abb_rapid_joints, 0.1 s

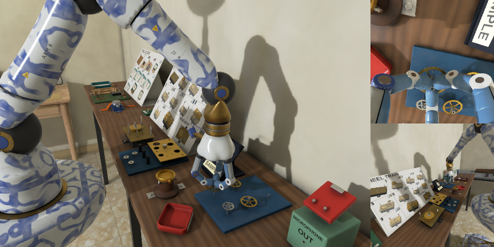R joints 15 29 -6 106 4 46 -6, 482 -151 910, 0 0 -100, 95 -30 0, 3, tips 0 -9 132, 8 5 133, -9 5 132. Torso joints 523. Base. Camera 189 -604 1303, 39 84 -38, 90 -43 -1
MoveAbsJ [14.6,28.5,-6.4,106.0,4.0,45.8,-5.6], vmax, fine, tool0;
g_MoveTo 2.9;
Set_thumb [0.0,-8.8,132.4];
Set_index [8.1,4.8,132.5];
Set_middle [-8.9,4.9,132.2];
Set_torso [522.8];
Set_base [0.0,0.0,0.0];

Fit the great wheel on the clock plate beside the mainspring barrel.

g_MoveTo 0.4;
Set_thumb [0.0,-6.1,130.4];
Set_index [5.9,2.9,130.5];
Set_middle [-6.8,3.9,130.2];
Set_base [0.0,0.1,0.0];
